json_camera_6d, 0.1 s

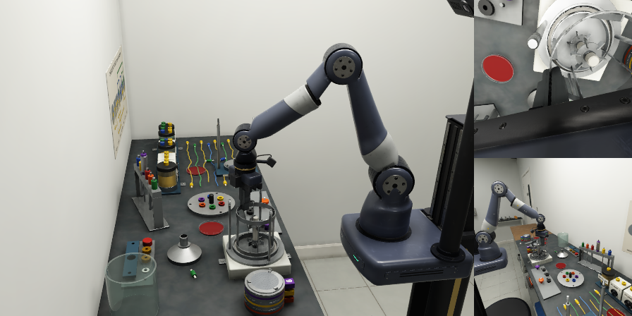R 23 147 1424, -1 92 38, 57 32 -76, 1. Base. Camera 1713, 0 -92 -39
{"arm": {"position": [0.023, 0.147, 1.424], "rotation": [0.820, -0.213, 0.531, 0.573, 0.315, -0.757], "gripper": 0.001}, "base": [0.000, 0.000, 0.000]}

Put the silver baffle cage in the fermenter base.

{"arm": {"position": [0.023, 0.146, 1.423], "rotation": [0.820, -0.220, 0.529, 0.573, 0.315, -0.757], "gripper": 0.000}, "base": [0.000, 0.000, 0.000]}
